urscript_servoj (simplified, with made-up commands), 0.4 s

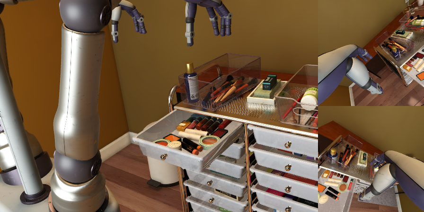R joints -22 1 96 -40 59 37, 464 -280 295, 0 0 -100, 99 -14 0, 99, tips 17 -6 137, 28 109 138, 5 110 138, -17 110 134. L joints -41 12 99 -41 52 48, 474 69 278, 3 -5 -100, -99 13 -3, 99, tips 17 6 137, 28 -109 138, 6 -110 138, -17 -110 134. Camera -351 -949 550, 61 68 -39, 70 -70 -14
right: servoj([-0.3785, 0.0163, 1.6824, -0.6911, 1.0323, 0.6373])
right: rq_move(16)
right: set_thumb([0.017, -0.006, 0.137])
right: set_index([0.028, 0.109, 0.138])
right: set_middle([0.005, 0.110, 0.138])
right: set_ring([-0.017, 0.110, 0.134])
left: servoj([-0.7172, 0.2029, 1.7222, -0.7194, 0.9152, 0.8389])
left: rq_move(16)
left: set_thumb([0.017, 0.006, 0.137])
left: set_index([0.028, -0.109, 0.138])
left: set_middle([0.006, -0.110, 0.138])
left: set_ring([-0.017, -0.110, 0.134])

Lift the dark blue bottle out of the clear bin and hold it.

right: servoj([-0.3949, 0.0584, 1.6540, -0.6689, 1.0125, 0.5982])
right: rq_move(99)
right: set_thumb([0.017, 0.012, 0.137])
right: set_index([0.026, 0.090, 0.138])
right: set_middle([0.005, 0.090, 0.138])
right: set_ring([-0.015, 0.092, 0.134])
left: servoj([-0.5229, 0.2769, 1.8411, -0.8324, 0.3886, 1.1067])
left: rq_move(82)
left: set_thumb([0.017, -0.017, 0.138])
left: set_index([0.027, -0.093, 0.139])
left: set_middle([0.005, -0.096, 0.138])
left: set_ring([-0.016, -0.096, 0.134])
